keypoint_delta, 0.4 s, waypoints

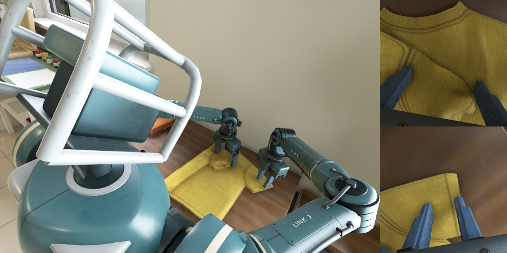R 354 589 552, -1 100 0, 37 0 -93, 31. L 224 596 672, 15 98 8, 60 -3 -80, 86. Base. Camera 614, 7 56 83, 99 -12 0

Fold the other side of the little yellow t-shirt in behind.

R500510499500499499500499499 L500501501498499501503500494
